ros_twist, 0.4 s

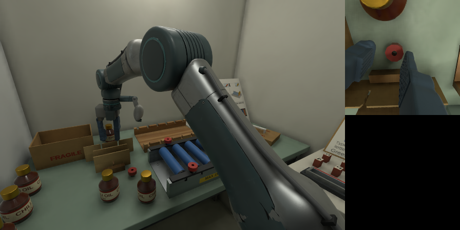R 688 139 50, 1 0 -100, -36 -93 -1, 38. Base. Camera 60 212 377, 82 -46 -34, -48 -88 3

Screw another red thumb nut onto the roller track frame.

twist: {linear: {x: -0.009, y: -0.002, z: -0.059}, angular: {x: -0.02, y: 0.00, z: -0.21}}
gripper: {position: 0.038}
cmd_vel: {linear: {x: 0.000, y: 0.000}, angular: {z: 0.000}}
